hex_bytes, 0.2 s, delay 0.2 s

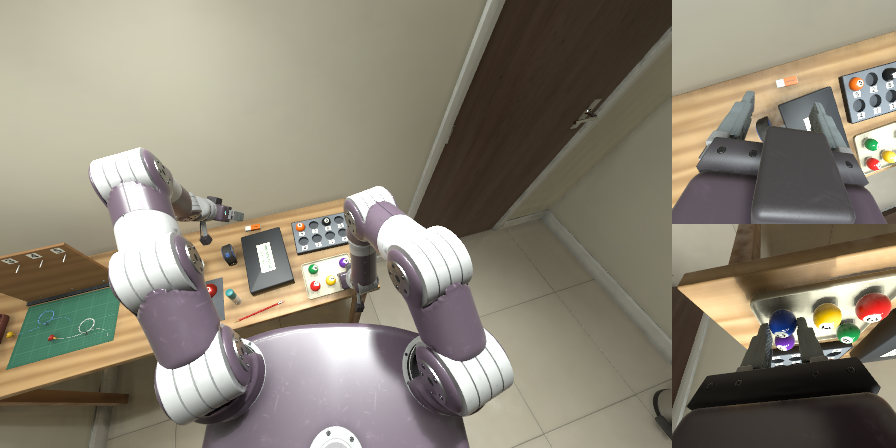R 44 876 379, -15 88 44, -95 -1 -31, 36. L -371 732 542, 10 85 52, 98 0 -18, 80. Base. Camera 920, 0 82 57, 100 0 0

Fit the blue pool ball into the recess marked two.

66882C6D48087E47FBA6E800800800800800800270800800800
